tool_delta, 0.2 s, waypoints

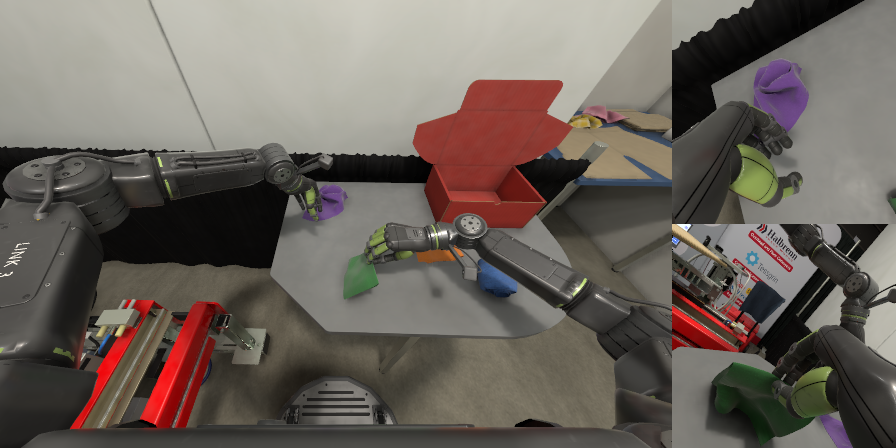R 95 479 309, -61 79 0, -79 -61 -1, 0, tips 16 43 122, 22 58 125, 4 57 125, -13 53 122, -27 55 109. L -57 467 465, 25 94 -23, -6 -22 -97, 29, tips 15 -25 124, 21 -69 125, 4 -69 125, -12 -70 122, -28 -71 109. Base. Head 0 48. Camera 1361, 0 74 67, 100 0 0

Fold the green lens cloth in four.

R500481499498500500500t501515493i499488496m500495498r500500500l500501500 L500500500500500500501t500500500i500500500m500500500r500500500l500501500 B500500500
